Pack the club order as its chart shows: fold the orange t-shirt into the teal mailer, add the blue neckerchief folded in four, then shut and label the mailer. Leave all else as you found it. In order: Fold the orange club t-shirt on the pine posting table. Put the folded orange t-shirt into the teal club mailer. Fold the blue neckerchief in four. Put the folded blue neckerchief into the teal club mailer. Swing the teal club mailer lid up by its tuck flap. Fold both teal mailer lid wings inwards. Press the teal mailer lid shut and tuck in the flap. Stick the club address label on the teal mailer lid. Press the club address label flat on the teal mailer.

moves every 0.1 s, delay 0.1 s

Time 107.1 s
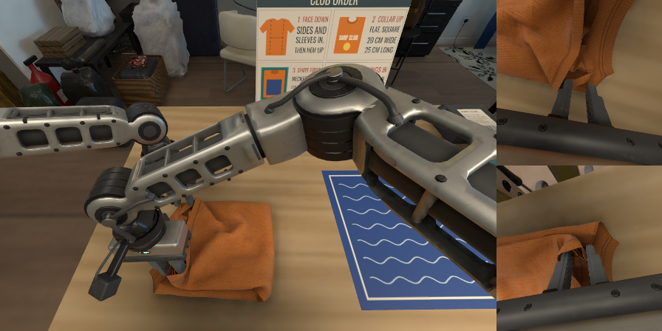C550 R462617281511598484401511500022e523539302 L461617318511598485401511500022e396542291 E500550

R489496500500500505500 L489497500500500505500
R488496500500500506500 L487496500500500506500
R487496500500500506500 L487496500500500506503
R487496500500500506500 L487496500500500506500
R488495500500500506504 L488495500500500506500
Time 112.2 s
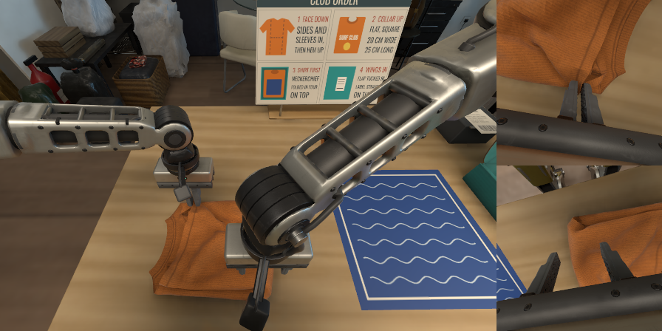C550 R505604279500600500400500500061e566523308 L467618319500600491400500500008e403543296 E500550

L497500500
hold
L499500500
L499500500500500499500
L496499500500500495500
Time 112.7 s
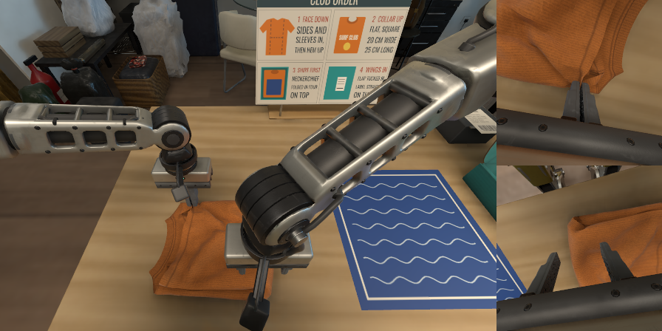C550 R505604279500600500400500500061e566523308 L466618319500600491400500500002e402543296 E500550

L494497500500500491500
L493496500500500489500
L493496500500500488500
L493498500500500488500e481499483
L494501500500500488500e484500484
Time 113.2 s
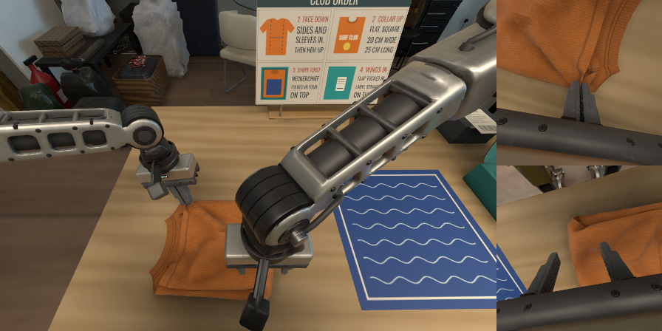C550 R505604279500600500400500500061e566523308 L462616319518598491402518500002e394543289 E500550

L495502501500500489500
L495501501500500489500
L494501501500500489500
L494501501501499489500
L496501500500499493500
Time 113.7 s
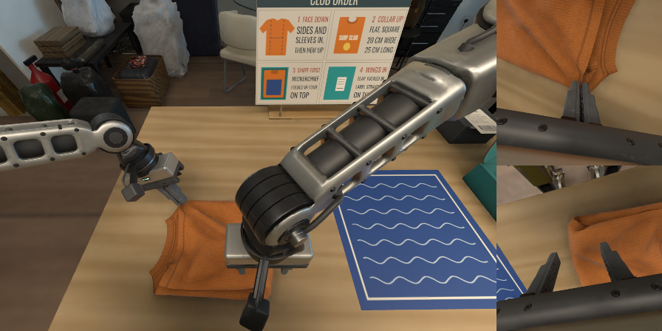C550 R505604279500600500400500500061e566523308 L459617319538592492408539500002e386544281 E500550

L499500500500500498500
hold
hold
hold
L502500500500500500510
L504499500500500500518
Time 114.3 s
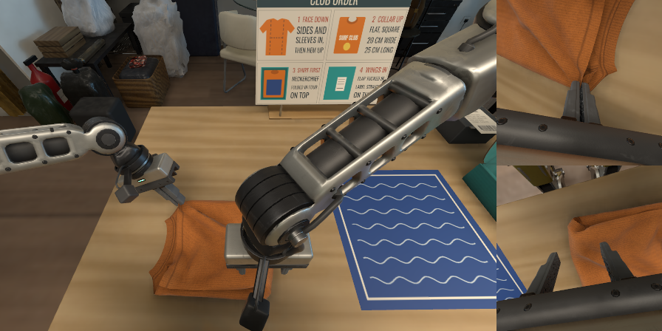C550 R505604279500600500400500500061e566523308 L458617319542590492409542500002e384545278 E500550

L505498500
L504497500
L499495500500500502500
L493493501500500504500
L491493501501500505500
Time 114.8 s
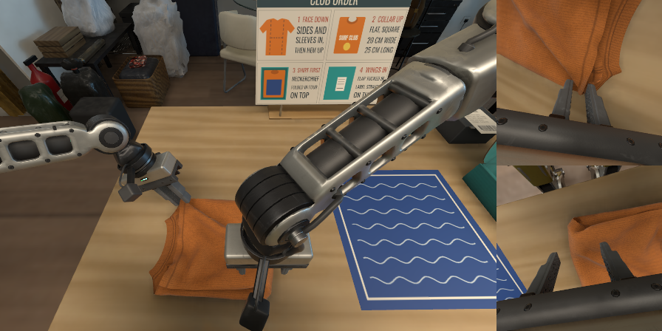C550 R505604279500600500400500500061e566523308 L460616319541591492409541500020e385544279 E500550

L491493501501500506504
L491493501500500506500
L493491501500499506508
L501488498501499509500
L510483495502500513508
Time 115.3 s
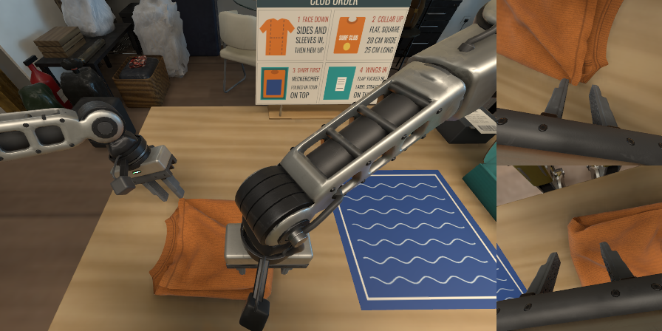C550 R505604279500600500400500500061e566523308 L455612320531595493405531500032e384541279 E500550

L513481494502500515500
L515482494502500514504e521486524
L526490496502500509500e526492526
L538498497501500505504e532498528
L544501498
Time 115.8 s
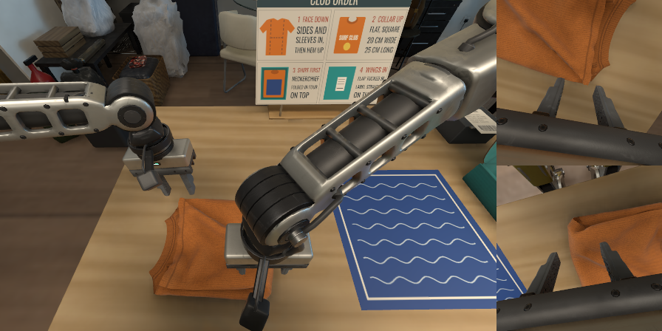C550 R505604279500600500400500500061e566523308 L464603317508600497400508500044e394536291 E500550

L545501498501500502504
L544501498501500502500
L544501498501500502504
L544502498501500502500
L544502498501500502504
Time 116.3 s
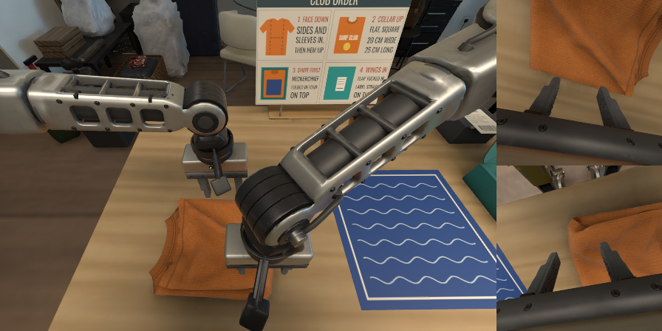C550 R505604279500600500400500500061e566523308 L488604316503600499400503500056e416537304 E500550

L544501498501500502500e544501510
L541500498501500501500e542498507
L525500498
hold
hold
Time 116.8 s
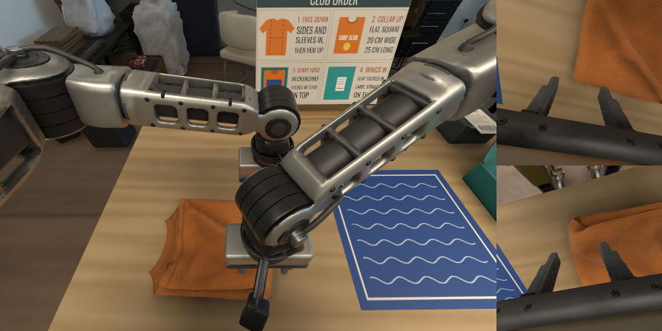C550 R505604279500600500400500500061e565523308 L509604315500600500400500500060e438538309 E500550

L499500500500500500500
R501500500500501500497
R501500500500508500500 L501500501
R500501499500515500500 L501500502498501501497
R500501499500517500500 L501501502
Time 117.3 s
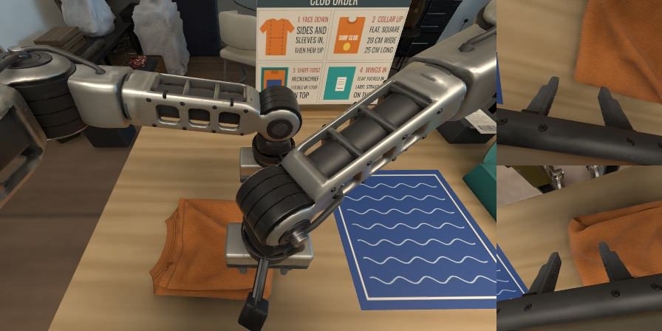C550 R506604279500600500400500505058e566523308 L509604315500600500400500500060e438538309 E500550

R501500499500518500500 L500501501498501501500
R501500499501518500500 L500500501497502501500
R501500498501518500497 L501500502
R500500498500518500500 L501501502498501501500
R500501499500517500500 L501501501498501501497
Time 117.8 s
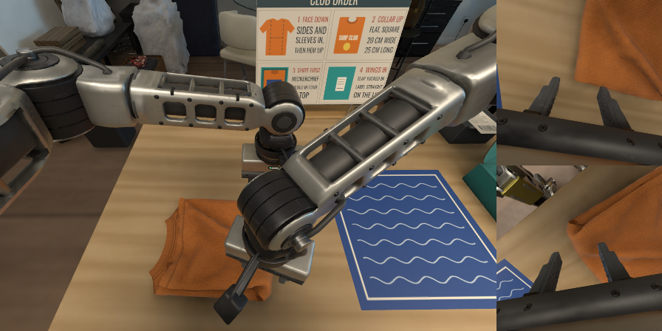C550 R506605278500600501408500538055e567525308 L510605316498600496400498503057e440539309 E500550

R501501499500517500500 L501500501498501501500
R501500499500518500500 L500500501498501501500
R501500499500518500500 L500500502498501501500
R501501498500518500496 L501500501497502501497
R501501498500518500500 L501501501
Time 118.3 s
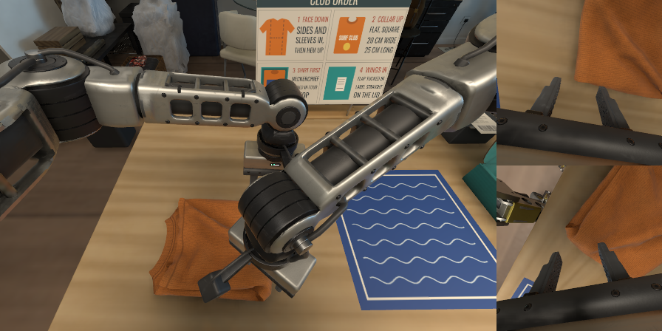C550 R506605277500600500426500567055e568528308 L510605317496600491400496505054e442539309 E500550

R501500499500517500500 L501501502498501501500
R500500499500517500500e500501500 L500501502498501501500
R500501498500518500500 L501500501498501501500
R500501499499518501500 L500501500498501501500
R501501500499517502497 L500501499498500501497
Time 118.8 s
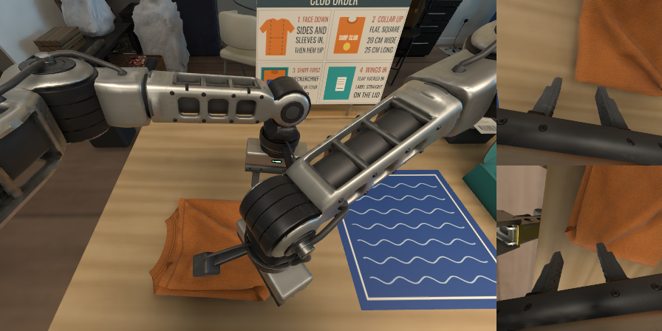C550 R507605276500600500453500588051e568529308 L510605317494599487400495507051e444540309 E500550

R501502500499516502500 L500502499
R500502499499517501500 L500502500499500501500
R499501500498517501500 L500502500499500502500
R500501500498517502500 L500501499499500502500
R500502500499517502500 L500501498499500501500
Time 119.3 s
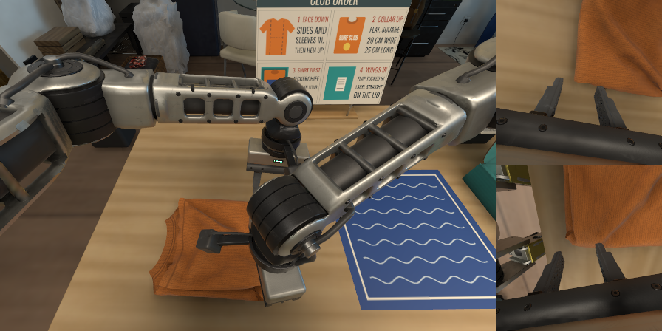C550 R507606276497600499481501598048e572533307 L511606317492599485401493508048e446540309 E500550

R500502500499517501500 L500501499498500501500
R500501500499516501500 L500502500
R500501500499516502500e505503498 L500502499499500501497
R500501500498517502500 L500501499499500502497
R500501500498517502497 L500501499
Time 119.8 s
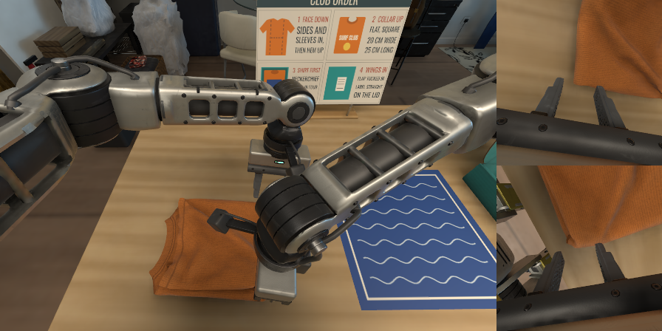C550 R507607276493600497516504599048e575536306 L510607316489598482401491508045e447541308 E500550

R500502500499517501500 L500501499499500501500
R500502500499517501500 L500501499498500501500
R500501500499517502500 L500502499498500501500
R500501500499516502500 L500502499499499501500
R500502501499517502500 L500502499
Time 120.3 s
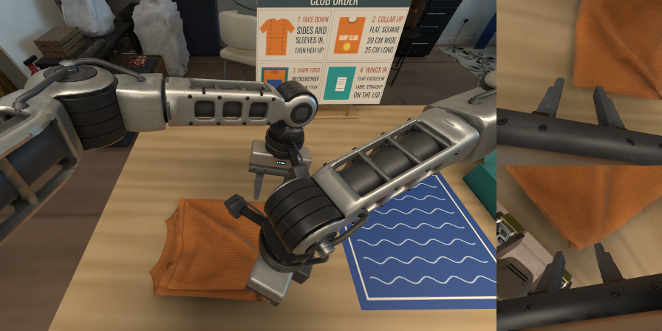C550 R507607276489599497544507589045e579540304 L510607316487597480401489508045e449542308 E500550

R499503501500517502500 L499503499500500501500
R499503501500517502500e502505498 L499503499500500502500
R499503501500517502500 L499503499
R500504501500517502500 L499503499500500501500
R500504501500518502500 L499504499
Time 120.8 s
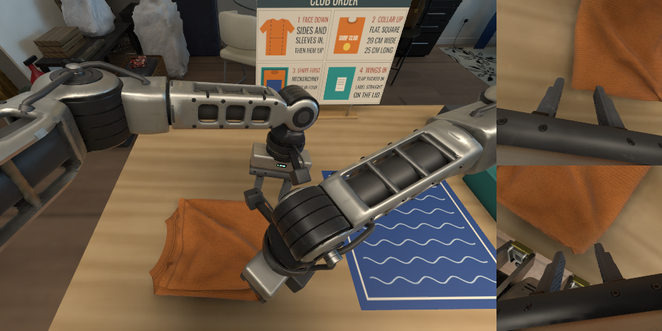C550 R506609277485599501571510570045e581543303 L510609316485597479401486507045e450542308 E500550

R500503502500518502500 L500504499500500501500
R499503502500517502500 L500503499500500502500
R499503501500517502500 L499503499
R500503501500517501500 L499503499
R500503501500517502500e501507498 L499503499500500501500
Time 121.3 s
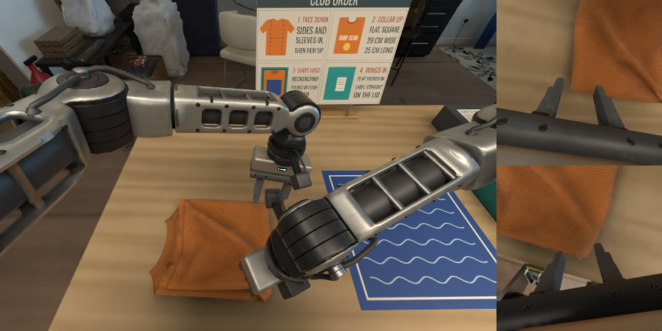C550 R506611277482598506589514543045e582549301 L510611315483596479402484507045e451543308 E500550

R500503501500517502500 L499503499
R500503501500517502500 L499503499500500501500
R499503501500517502500 L499503500500500501500
R500504501500518502500 L499503499500500501500
R500503501500516502500 L499503499500500501500
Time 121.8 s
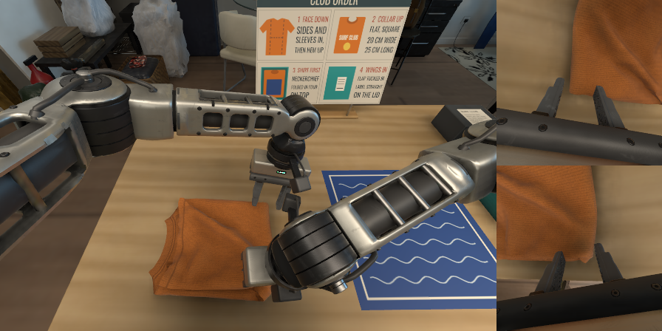C550 R506612278482597513598518508045e583555299 L509613314481596479402482507045e452544308 E500550

R500502501500510501500 L500502499
hold
hold
hold
R501506500 L500506500
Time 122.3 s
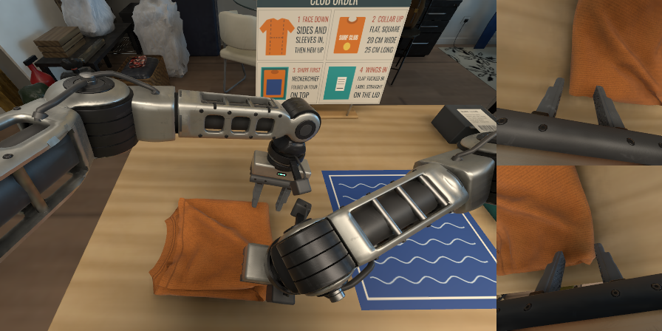C550 R506613278482597515598519492045e582558298 L509613314480596479402481507045e452545307 E500550

R503512501 L499512500
R504514501 L499515500
R503513501e504502497 L500514501
R502511501 L500511500
R501508501 L500507500
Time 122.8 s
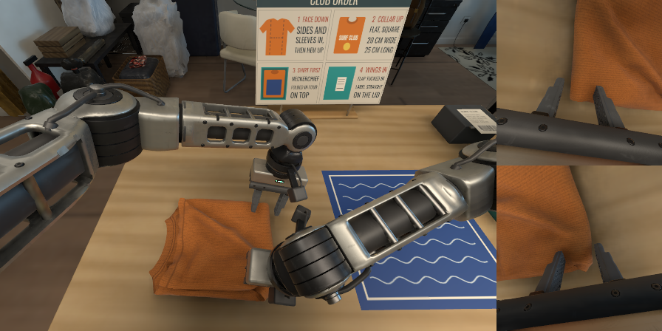C550 R507620279482597515598519492045e584560296 L509620314480596479402481507045e453548307 E500550

R500506499 L500506500
R500506500 L500506500
R500506500 L500506500
R500506500 L500505500
L500503500
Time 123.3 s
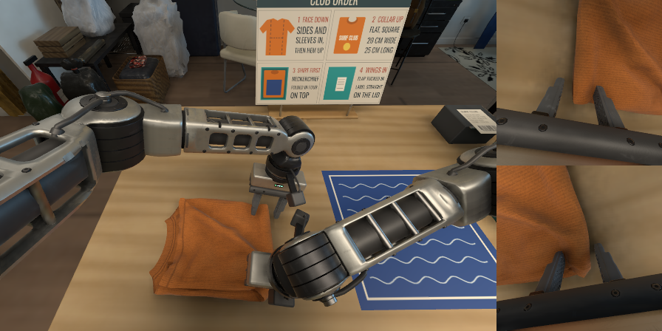C550 R507623279482597515598519493045e585561295 L509623314480596479402481507045e453550306 E500550

hold
hold
R499501500500500500495 L499501500500500500494
R498501500500500500490 L498501500500500500490
R498501499 L497501499
R498501499500500499496 L497501499500500500495
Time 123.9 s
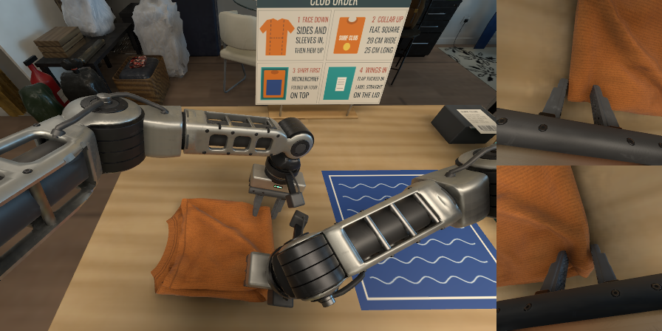C550 R507624279482597515598520493035e584562295 L508624314480596479402481507035e453550306 E500550

R497501499 L497501499
R497502499500500500495 L498502499500500500496
R498502499 L497502499
R498502499500500500494 L497502499500500500494
R498502499 L497502499500500501500
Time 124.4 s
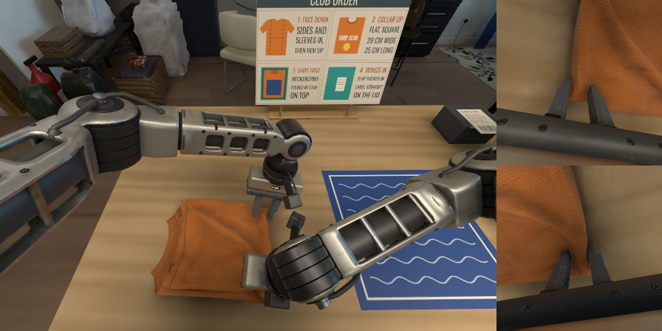C550 R506624279482597516598520493027e583563295 L507624314480596479402481507027e452550306 E500550

R498502500500500501494 L497502500500500502494e503496501
R498502500500500502500 L497502500500500502500e503497501
R498502500500500502494 L498503500500500502494
R498502500 L497502500
R499503500499500501495 L498503500500500501496
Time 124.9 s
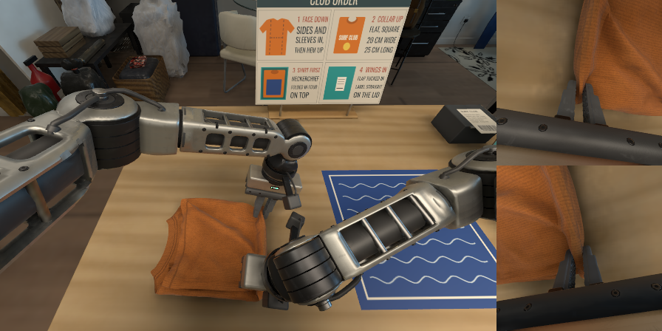C550 R504623278479596516597522493012e583563295 L506623314477595480403478507012e453549307 E500550

R498503500499500502500 L498503500500500502500
R498503500500500502500 L497503500
R498502500 L496503500500500502500
R498502500500500501500 L496502500500500502500
R498503500
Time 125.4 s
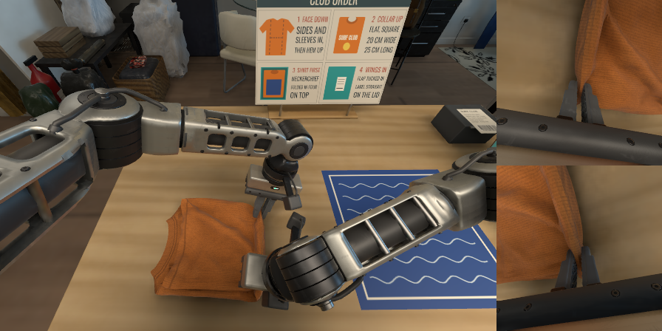C550 R504623279477596516597525492009e584563294 L505623314474595480403475507008e453549307 E500550

hold
hold
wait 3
R499498500 L498498501
R498493501 L497493502
R497490501e495492506 L497490502
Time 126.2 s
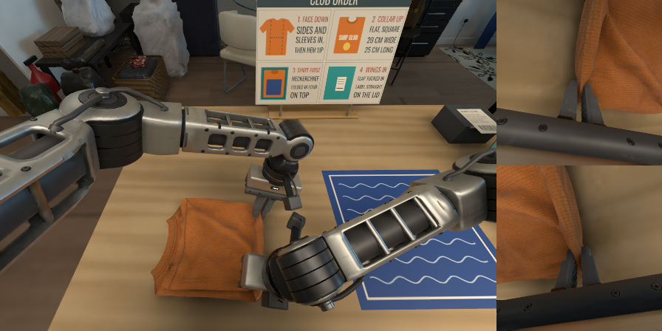C550 R503623279476596517596526492008e584563294 L505623314473594480404474507008e453548307 E500550

R497489501500499499500e494492507 L498488501499500499500
R498489501e495494505 L498488501
R498488501499500499500 L498488502500500499500
R496483504500500498500 L497483503500500498500
R494477506500500497500 L494478505500500497500
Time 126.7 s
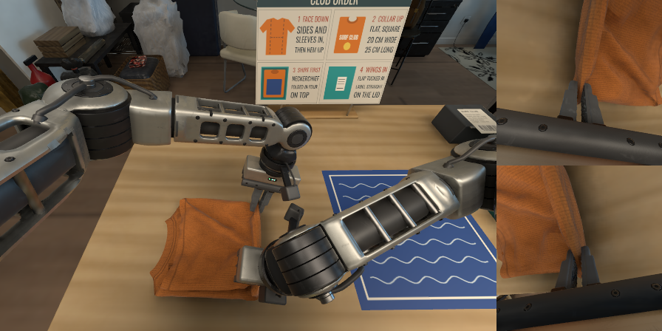C550 R502616279477596516597524493008e582560297 L503617315475595480403476508008e450545307 E500550

R493475506500500497500 L492475507500500497500
R493475506500500497500 L493474507500500497500
R493475507499500496500 L494475506499500497500
R493475507499500496500e484481510 L494475506499500497500e488485501
R493475507500500497500 L493475507500500497500e488484501
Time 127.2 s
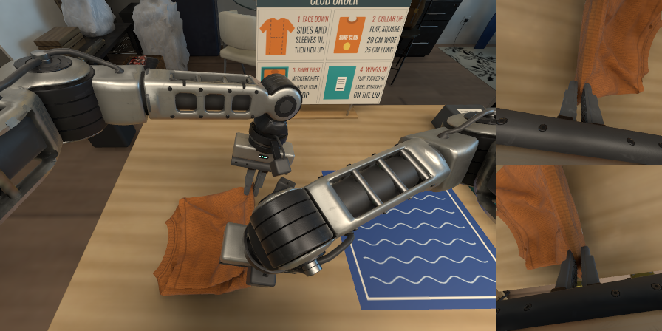C550 R499603283483597515598518493008e574553303 L500603318481596479402482508008e442539309 E500550

R493475506500500497500 L493475506500500497500
R494476506500500496500 L494476506499500497500
R495477506500500496500 L496477506499500496500
R496478506500500497500 L496478506500500496500
R496478506499500497500 L496478506500500497500
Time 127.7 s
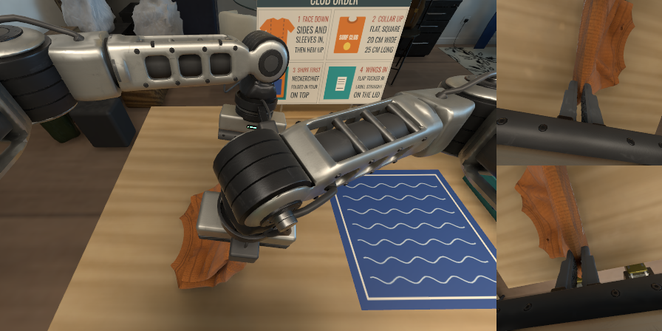C550 R495589286490598515599511493008e566543307 L497590321487597479401488508008e436532309 E500550

R496478506499500496500e491477504 L496478506500500497500
R496478506500500496500e489468503 L496478506499500496500
R495478505500500496500e490472503 L496477506499500496500
R495478505500500497500e493474501 L496478506500500497500
R496478506500500497500e493471499 L496478505500500497500
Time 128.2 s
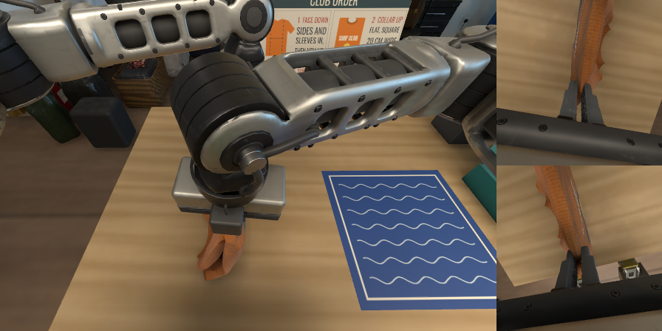C550 R493577289497599514600504493008e561531309 L494578325494597478400495508008e432527308 E500550

R497478506500500497500e494475498 L495478505500499497500
R501478506500496498500e502483498 L496478505500496497500
R506477506500493499500e510482497 L497477505500493499500
R509477507500491500500e514479495 L498477505500491500500
R507479506500491500500e513482495 L498479504500491500500
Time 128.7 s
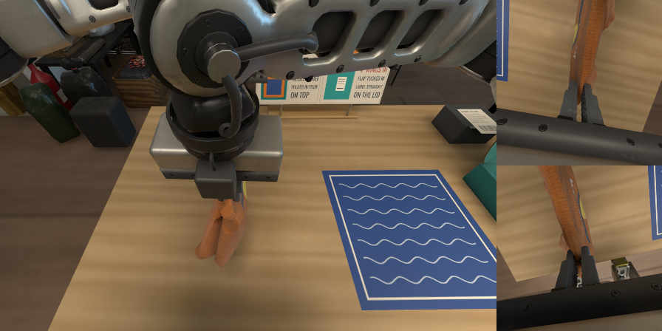C550 R493565292500599514600500498008e561518307 L492565327500598478400500502008e429521307 E500550

R504488503 L498488502
hold
R500500501
hold
L500500500
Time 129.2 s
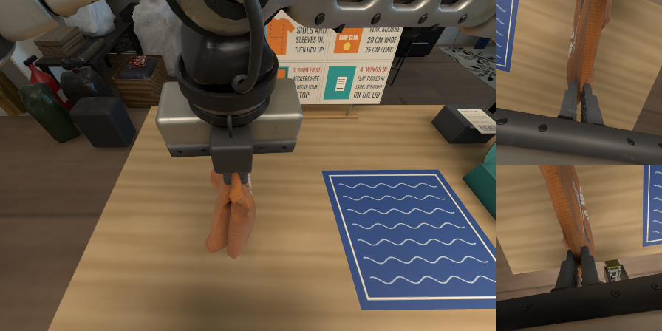C550 R495559294499599514600500506008e564513306 L492559329501598478400500494008e428518307 E500550

hold
R502495501500497500500 L499495501500497500500
R505485504500494500500 L498486503500494500500e500487498
R508479506500492500500e511489496 L498479504500492500500e500479495
R509478506500491500500e513483493 L497477505500491500500e500480495
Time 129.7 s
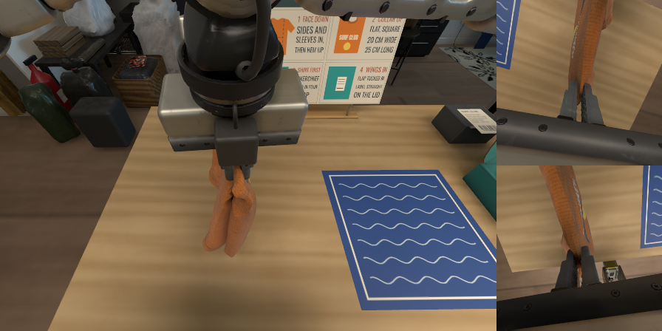C550 R496556295498599514599500510008e566512306 L491556329502598478401500490008e428516306 E500550

R508477506500491500500e513483492 L497477505500490500500e500485496
R508477506500491500500e511485492 L497477505500490500500e501488497
R508483507500490500500e512487492 L497482504500490500500
R509492509500488500500e513494494 L497492502500489500500
R509498511500487499500e513502497 L496498502500487500500
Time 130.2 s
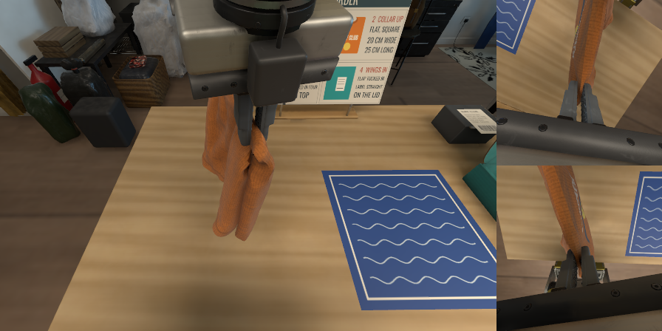C550 R500545298496599514597500526008e573504301 L490545332506598479404500474008e428508304 E500550

R509499512500487500500e512505498 L496500502500487500500
R509499511500487500500e512508499 L496500501500487500500
R509500510500487500500 L497499501500487500500
R509500510500486500500 L496499501500487500500
R509499511500486500500 L496499501500487500500
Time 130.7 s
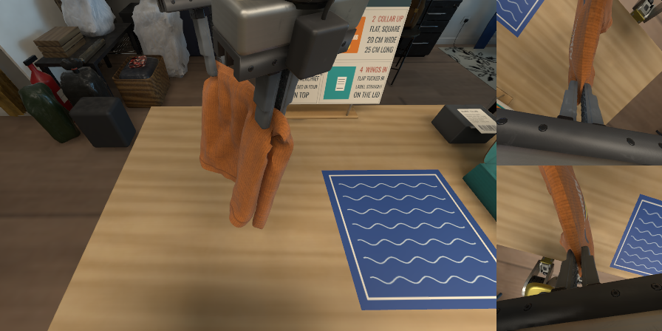C550 R505543304493599512587500549008e579507300 L488544332511598481413500451008e424507303 E500550

R509499511500487500500 L496500501500487500500
R509499511500487500500 L496500502500487500500
R509500510500487500500 L496499502500487500500
R510500510500487500500 L497499502500487500500e492497496
R508499510501487500500 L497499500500486500500
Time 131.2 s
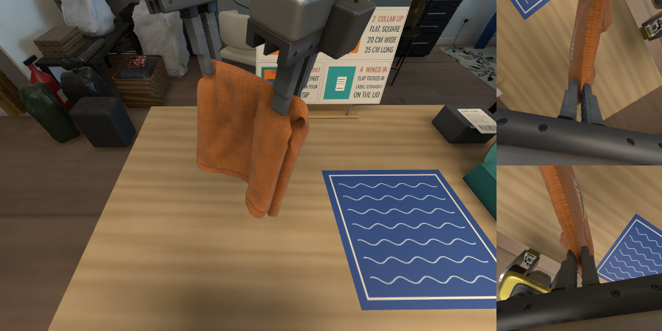C550 R511543310490599510570500571008e585511300 L485543333516598485429500429008e420507301 E500550

R505499510501487500500 L497500497500486500500
R503500510500486500500e502501499 L496500495500487500500
R503500510500486500500e503496497 L497500495500487499500
R503500510500486500500e503495497 L497500494500487499500
R503500510500487500500 L497500494500486500500
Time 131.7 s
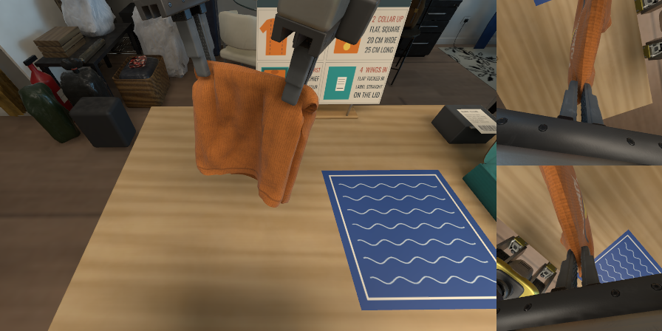C550 R514543316488599507550500587008e587512299 L484543332520598489450501413008e414506299 E500550

R503500510500487500500 L497500495499486500500
R503500510500486500500 L497500495499487500500
R503500510500486500500 L497499495500487500500
R504500509500486500500 L497499495500486500500
R503500507500490500500 L498500496500490500500
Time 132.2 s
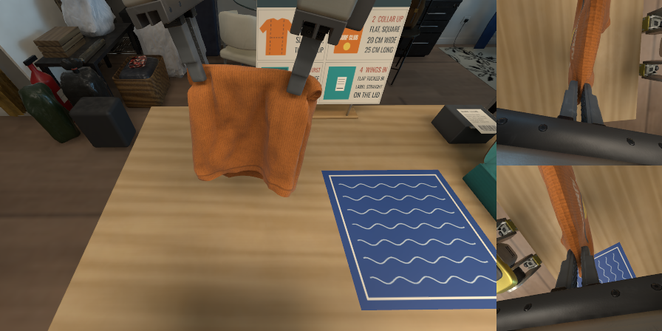C550 R515543322486599504526500597008e587514299 L482543329522597494474500403008e409506296 E500550

L499500498500496500500
R500500501501499500500 L500500499500499500500
hold
R500499500500500500500
hold
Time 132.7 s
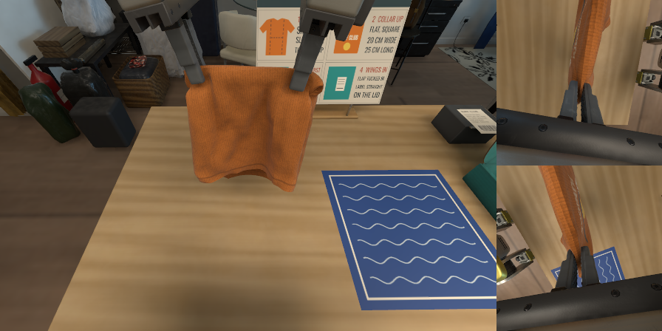C550 R516543323486599503516499599008e587514299 L481543328522597497484500401007e408505295 E500550

hold
hold
hold
hold
hold
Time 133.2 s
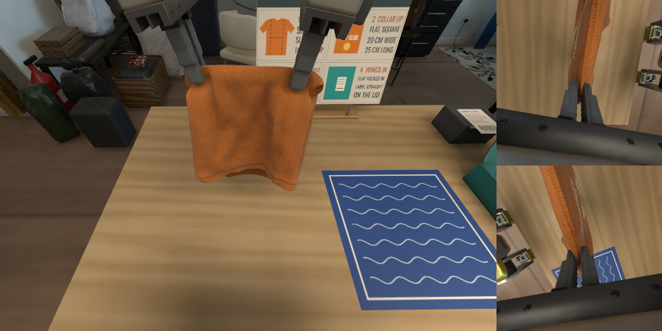C550 R516543324486599503517500599008e587514299 L481543328522597497484500401007e408505295 E500550

hold
hold
B497500493
B491500479
R501500499 B484501463
R502499498 B479501449
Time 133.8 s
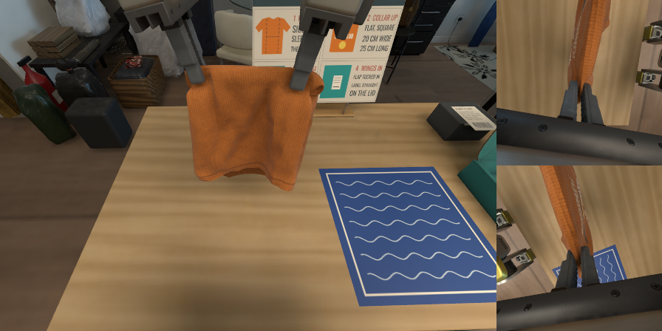C550 R516543323486599503517500599008e588514299 L481543328522597496483500401007e408505295 E500550

L501499499 B475501439
R501500499 B473501434
B472502432
B473502434
L500500500 B475502441
